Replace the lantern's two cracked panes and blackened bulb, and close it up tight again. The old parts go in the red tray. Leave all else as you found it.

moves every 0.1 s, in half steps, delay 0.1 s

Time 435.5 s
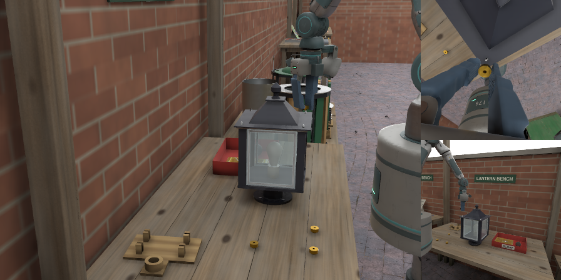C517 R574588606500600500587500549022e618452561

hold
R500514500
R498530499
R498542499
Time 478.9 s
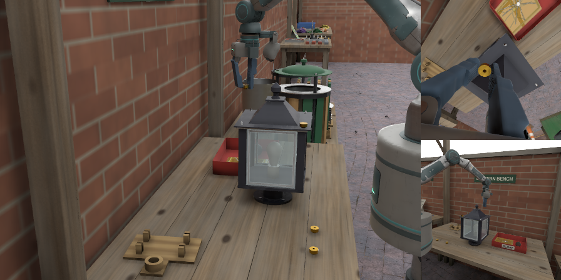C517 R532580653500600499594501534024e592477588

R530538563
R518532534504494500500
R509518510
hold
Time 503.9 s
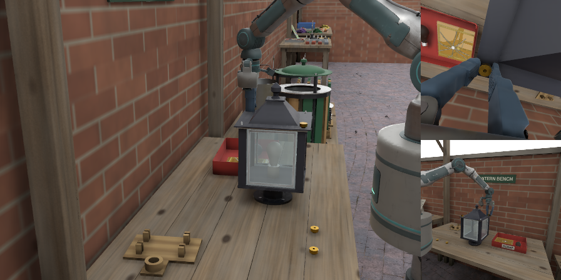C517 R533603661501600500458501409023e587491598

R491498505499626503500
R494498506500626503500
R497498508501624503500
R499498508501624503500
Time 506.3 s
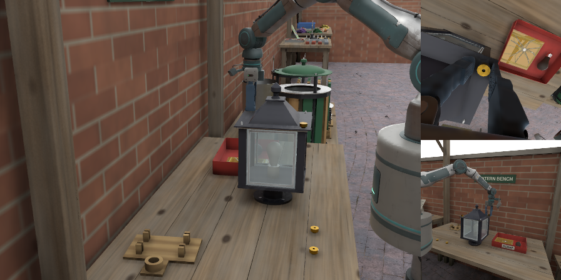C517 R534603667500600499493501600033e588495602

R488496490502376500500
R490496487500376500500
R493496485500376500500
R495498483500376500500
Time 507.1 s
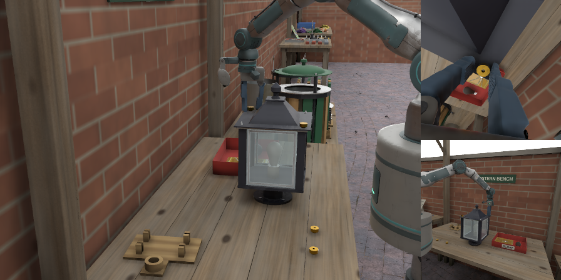C517 R530603663500600500401500486033e587493600

R510496484502376501500
R513496487502376501500
R516498490500376500500
R517498494501376497500
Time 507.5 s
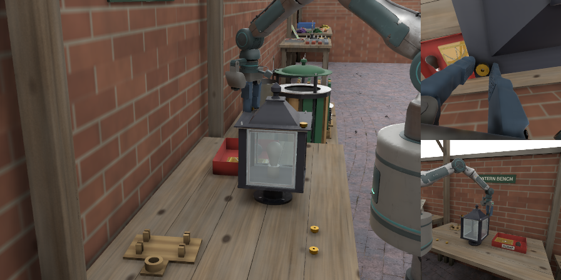C517 R532603660500600500456500410033e588490598

R516498496502376499500
R518496500502376500500
R518496503500374500500
R515498507501374498500
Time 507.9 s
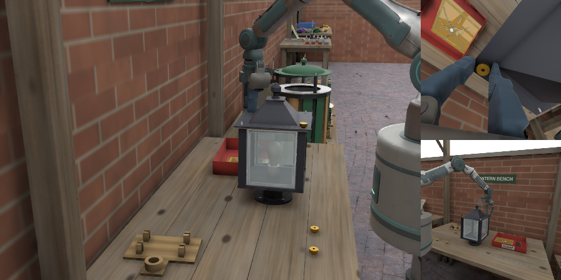C517 R535603660500600500540501408033e590488598

R511498509501376498500
R510498509503376500500
R508496511500376500500
R505496511502378499500
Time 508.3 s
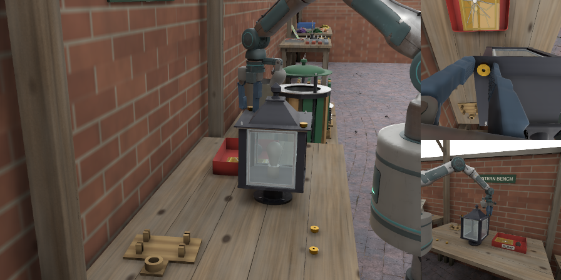C517 R537603662500600500596500472033e591489599

R498498511502394500500
R494498506502418500487
R496496501500452500500
hold
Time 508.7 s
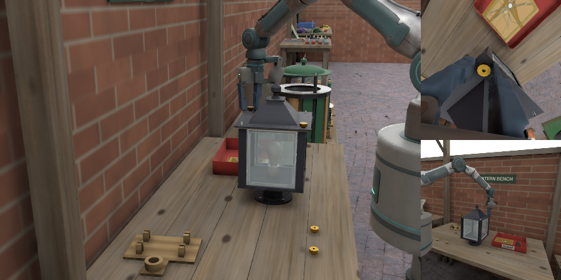C517 R537603665500600500592500539028e590491601

R500496496
hold
R500496496502500501495
hold
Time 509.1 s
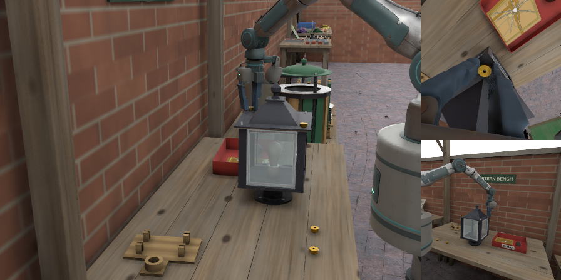C517 R537603665500600500591500542024e590491600

hold
R502496492499528502500
R502494490499560502500
R501494486499590502500
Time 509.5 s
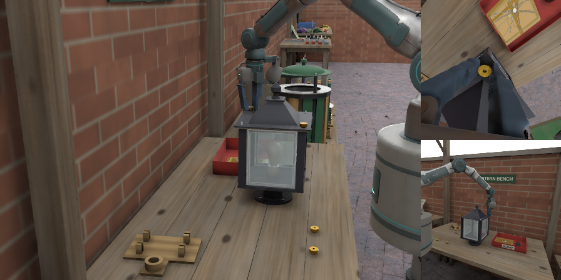C517 R537603665500600500593500537024e590490600

R499494485498608501500
R497494484498618502500
R496494486498618502500
R493494487499618503500
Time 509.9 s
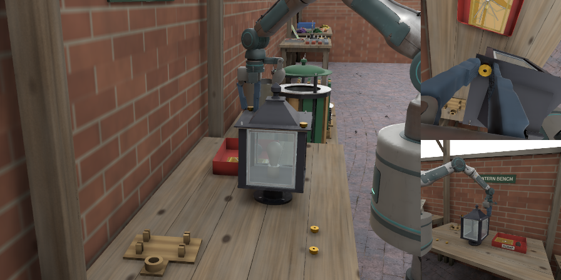C517 R536603662500600500591500458023e590489599

R493494488498618501500
R490494490499620501500
R491494491499620502500
R490494493499618502500
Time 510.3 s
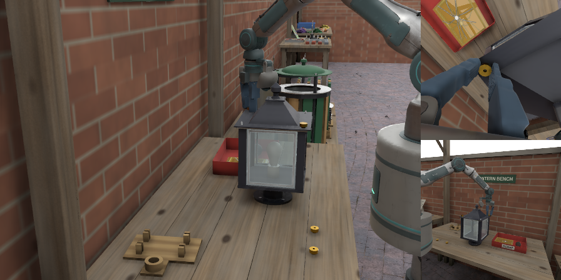C517 R535603661501600500530500404023e589489598

R491494496500618502500
R490494498500618502500
R492494500500616502500
R494494501501598502500
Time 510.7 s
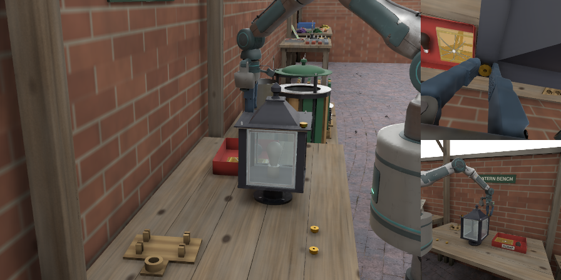C517 R532603661501600500450500413023e588491598

R496494501498576501500
R497494500499560501500
R497494500500550500500
R498496499502542501500
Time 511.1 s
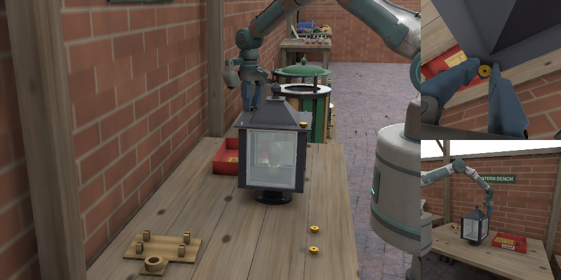C517 R531603662500600499414500449024e587492599

R498496499500536500500
R501496498500528500500
R501496498500520500500
R501496498
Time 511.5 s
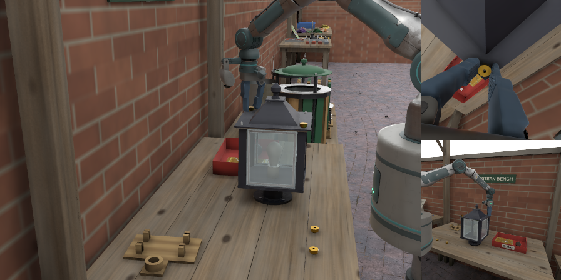C517 R531603662500600500405500470024e587492599

R501496498500504500500
hold
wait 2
R501496498502500501510
R501496498502500501509
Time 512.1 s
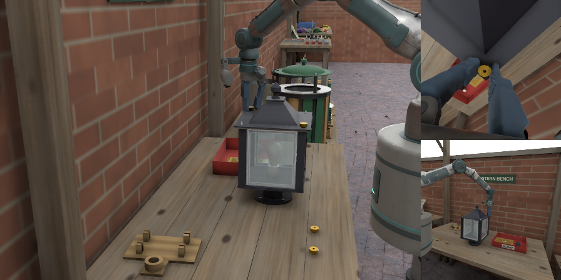C517 R531603662500600499404500473024e587492599

hold
hold
hold
hold
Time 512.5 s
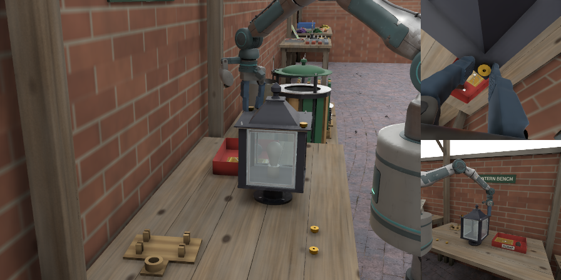C517 R531603663500600500404500473033e587492599

R501496496
R497498495
R495498495
hold
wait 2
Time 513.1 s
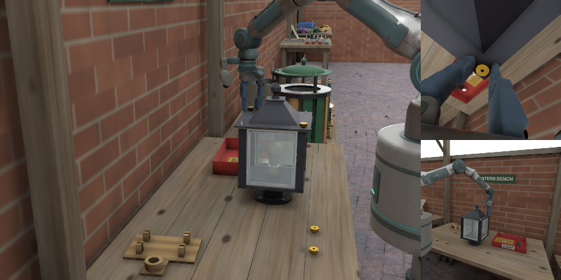C517 R530603662500600500404500473033e587493599

hold
R501476496
R501450496
R500416494500498500500
R499396489500492500500
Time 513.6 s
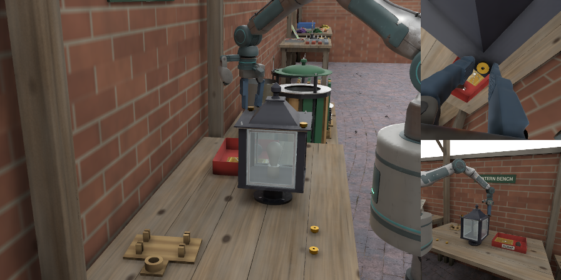C517 R530599662500600500404500473033e587491598

R493386473500482500500
R491394453501474498500
R487420421501464498500
R483452396500458500500
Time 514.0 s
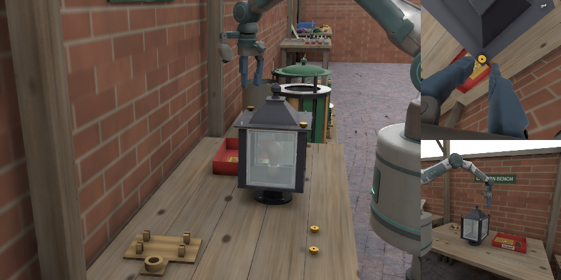C517 R528576656500600501408500460033e591478588

R487488379498452499500
R493512373498450499500
R502528372498450499500
R508536373500452500500
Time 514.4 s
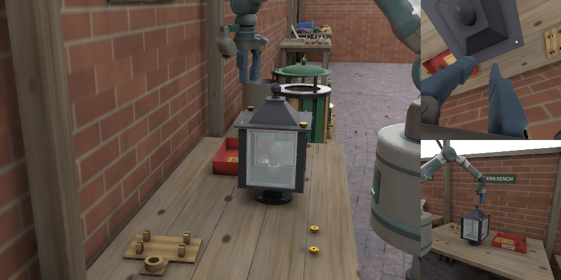C517 R526574632500600500427501432033e593468575

R515544376500454500500
R518548378500456500500
R523552381497458500500
R528554383497460499500
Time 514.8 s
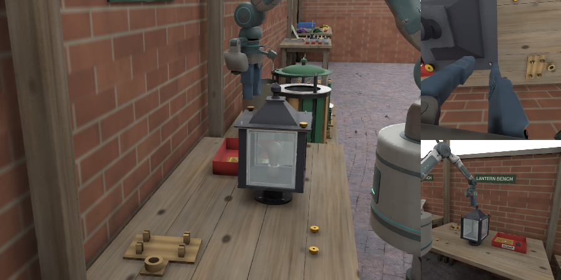C517 R529584608500600501453501412033e595462564

R533556387498460501500
R537558390500462500500
R542560391500464500500
R545564393498464501500
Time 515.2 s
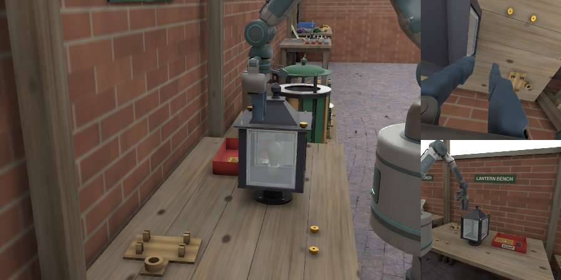C517 R536596585500600501479501402033e594460556

R550566399498466500500
R552568403498468500500
R554570406500470500500
R557574407500470500500
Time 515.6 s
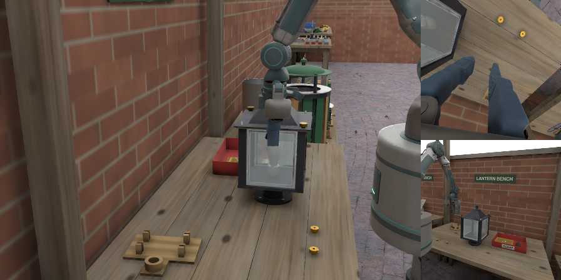C517 R546610565500600501502501400033e589462550

R560578413498472500500
R560580417498474500500
R560586424498476500500
R559592428498478500500
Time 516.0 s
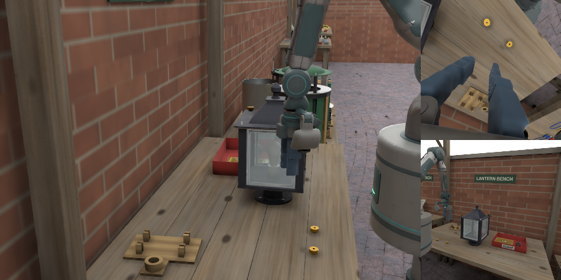C517 R558626548500600501522501402033e576470544

R556598439500480500500
R551604450500484500500
R541604463500488500500
R528598474497492501500
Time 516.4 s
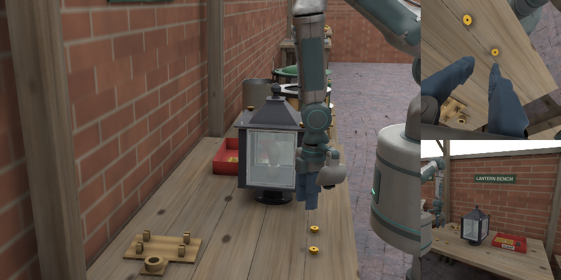C517 R568647536500600501535500406033e558491535

R516576487
R508552495
R504524500
R504508501
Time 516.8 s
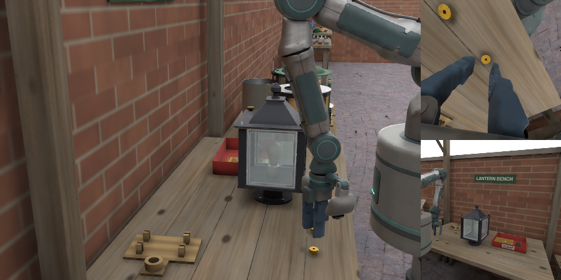C517 R571661533500600500537500407033e550505534

hold
hold
hold
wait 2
R502498505
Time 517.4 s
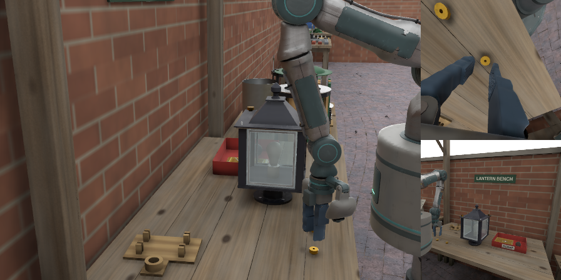C517 R571662533500600500537500407033e550505534

hold
hold
hold
R504516500502488501500
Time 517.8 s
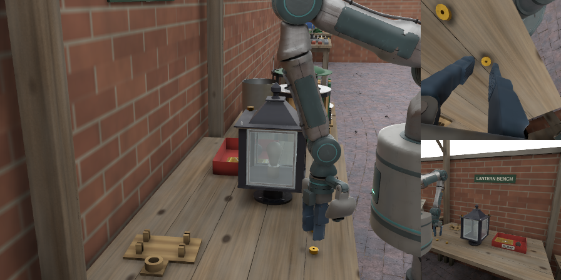C517 R571662534500600500537500407033e550505535

R505536498502476501500
R507552499500474500500
R504552500500478500500
R503542504
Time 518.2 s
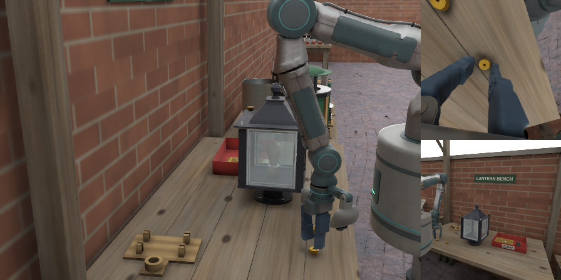C517 R572671533500600500551500414033e546515534

R499528506
R499512506
hold
hold
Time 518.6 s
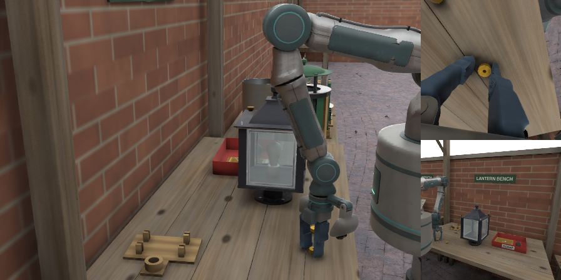C517 R571675534500600500552500415033e545520535

R503498499500498500487
hold
R502498501500500500500
hold
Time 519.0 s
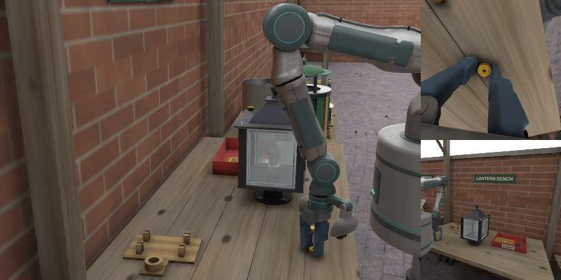C517 R571675534500600500553500415023e545520535

hold
hold
R502482501500500500496
R501462503
R494434513500496500500
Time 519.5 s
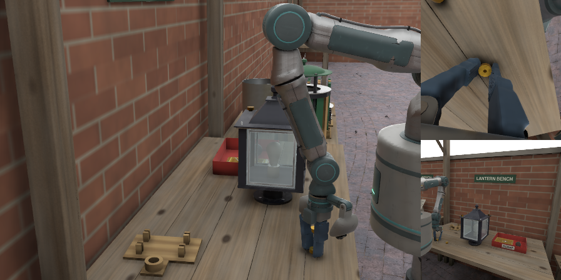C517 R571673534500600500553500415023e546516535

R488414523500492500500
R480396539500482500500
R478390552500474500500
R476386562500466500500
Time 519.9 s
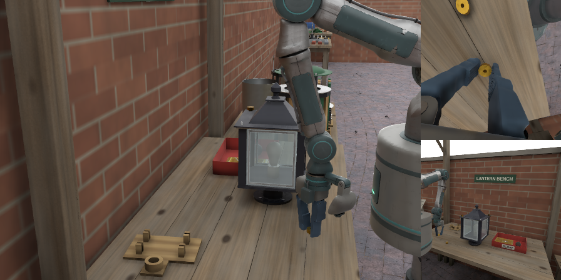C517 R568656540500600500560500420022e556494543

R478388567500460500500
R481388569501458499500
R486390572501460499500
R490392576502462499500
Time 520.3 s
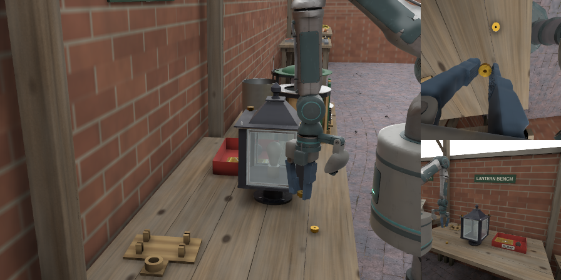C517 R564633553500600500579500439022e576472552

R496392580500464500500
R505394582500464500500
R512398585503466501500
R518402586502466499500
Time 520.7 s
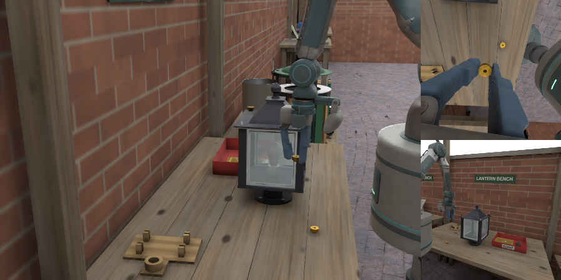C517 R563612569500600499592500461022e598458556

R524406589502468499500
R531410593502470499500
R540418597502472499500
R546428601502472498500
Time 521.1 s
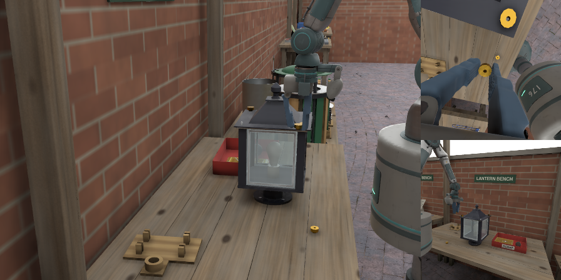C517 R567596585499600499598501480022e612452556

R549436605502474498500
R552448609502474498500
R553460613504476500500
R550474617504478498500
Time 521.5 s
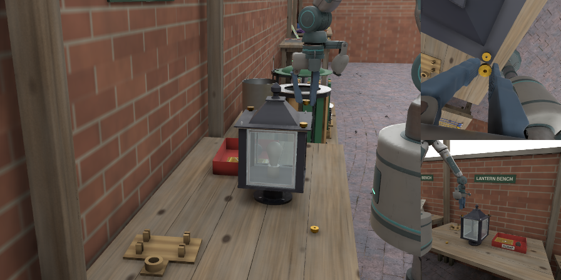C517 R578582608499600499600501501022e623450559

R543486623502480498500
R535500626502480498500
R524514627502484500500
R513524619502488498500
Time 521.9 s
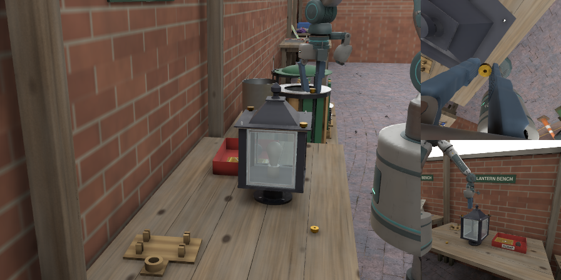C517 R586580633500600499599501515022e622455573

R502532604502492498500
R495532572
R494530544
R497516518
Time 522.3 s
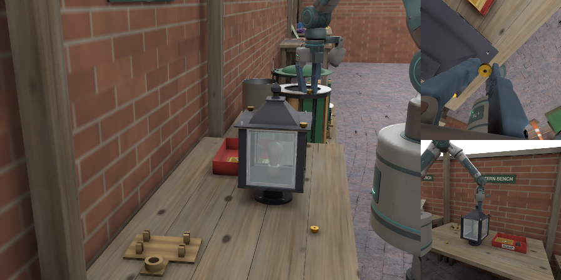C517 R586586651500600499598500520022e619461584

hold
R500498498
hold
hold
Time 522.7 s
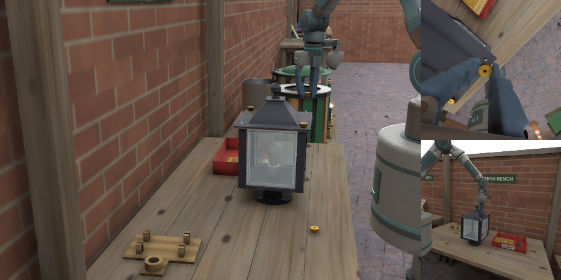C517 R585588653500600500598500520022e618463587

hold
hold
R499498494
hold
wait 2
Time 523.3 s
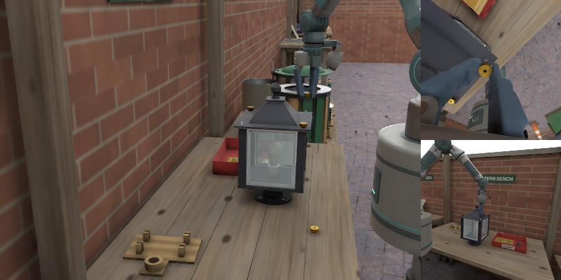C517 R585588653500600500598500520022e618463587

R501512496
R501530496
R501544496
R500544498
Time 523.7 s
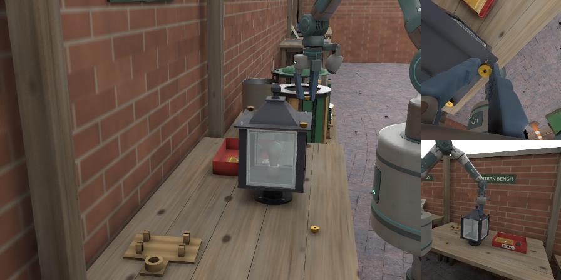C517 R585592653500600500598500520022e617464588

R501534496
R501524496
R501514496
R503512496
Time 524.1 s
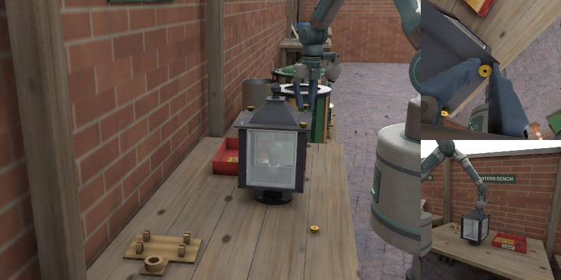C517 R585600653500600500598500520022e615468592

R503510496
R500508498
R500504498
hold
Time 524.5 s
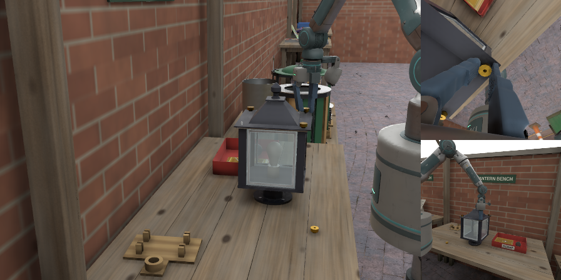C517 R585602653500600500598500520023e615469593

hold
R501498494500528502500
R502498492500560502500
R500498488500594502500
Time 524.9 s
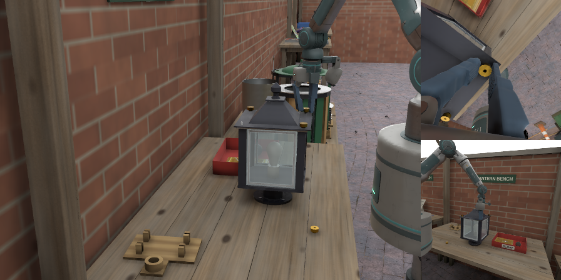C517 R585602652500600500600500508023e615469593

R498498486500612502500
R496498487500622502500
R493498488499624503500
R492498488498624501500
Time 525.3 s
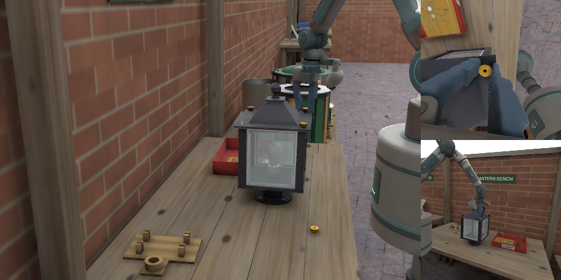C517 R584602650500600501569500427023e614468592

R490498490499624501500
R490498494499624502500
R489498496499626502500
R488498499500626504500
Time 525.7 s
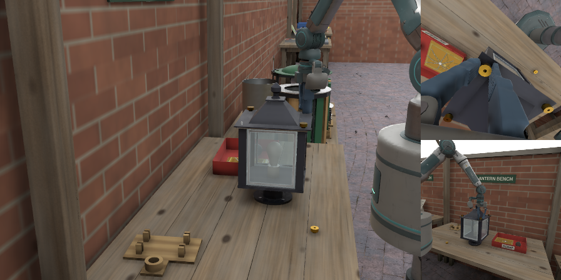C517 R582602650501600500489500401023e613468591

R490498501500624504500
R491498503501624502500
R492498505500624500500
R494498506500624503500
